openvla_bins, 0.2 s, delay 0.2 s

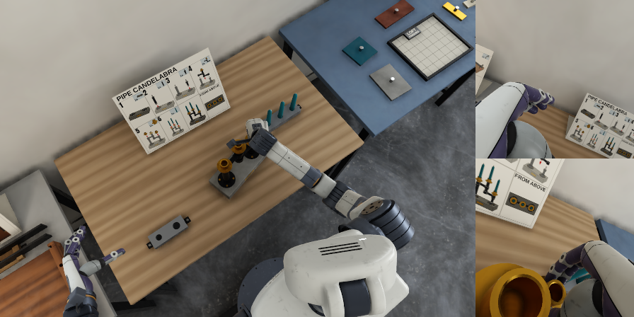R 55 -79 1371, 2 35 94, -13 -93 35, 26, tips 13 25 125, 24 67 126, 6 66 125, -10 41 57, -22 40 52. L -342 208 895, 39 -53 75, 90 41 -17, 96, tips 15 12 123, 21 -106 124, 4 -106 125, -13 -107 122, -28 -104 102. Base. Camera 1435, -2 -35 -93

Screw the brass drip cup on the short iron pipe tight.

128 129 128 127 100 51 102 129 127 127 128 129 127 128 131 128 128 128 129 128 128 131 128 128 128 128 128 128 255 128 128 128 128 128 128 128 128 128 128 128 128 128 128 128 128 128 128
